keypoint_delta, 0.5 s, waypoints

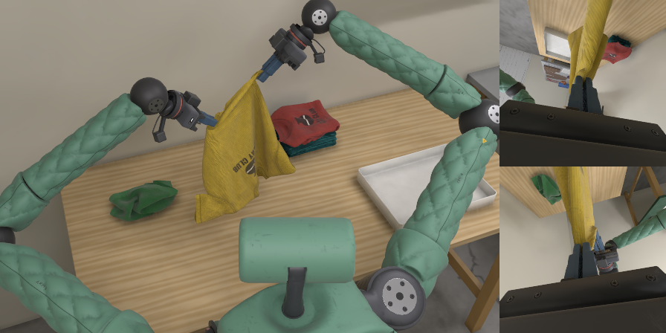R 26 821 1219, -68 70 -23, 32 0 -95, 3. L -109 909 1143, 64 66 39, -52 0 85, 3. Base. Camera 1389, 0 68 73, 100 1 0

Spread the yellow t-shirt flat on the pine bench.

R483454495512509493511509502 L510507515512502480504502486 B500500500
